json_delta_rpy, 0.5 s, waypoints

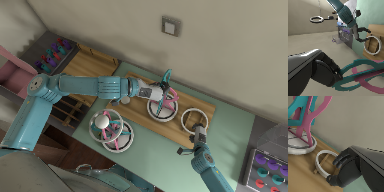R 459 -315 74, 23 18 -96, 97 -14 21, 35, tips 15 22 124, 21 71 125, 4 72 126. L 521 -117 371, 76 -18 -63, 20 98 -4, 0, tips 16 -37 124, 21 -50 125, 2 -51 124. Base. Camera 225 -183 936, 38 19 -91, 32 -95 -7

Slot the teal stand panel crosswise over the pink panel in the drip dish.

{"right": {"position": {"x": -0.1, "y": 0.0, "z": 0.1}, "thumb": {"thumb_x": 0.1, "thumb_y": -0.2, "thumb_z": 0.0}, "index": {"index_x": -0.1, "index_y": 0.7, "index_z": 0.4}, "middle": {"middle_x": 0.3, "middle_y": -0.4, "middle_z": -0.5}}, "left": {"position": {"x": 13.2, "y": -2.6, "z": -48.1}, "rotation": {"roll": 0.5, "pitch": 1.7, "yaw": -0.5}, "thumb": {"thumb_x": 6.4, "thumb_y": -33.1, "thumb_z": -17.1}, "index": {"index_x": -3.0, "index_y": 25.6, "index_z": -14.3}, "middle": {"middle_x": 2.9, "middle_y": 9.4, "middle_z": -6.3}}, "base": {"forward": -0.1, "left": 0.1, "turn_left": 0.0}}
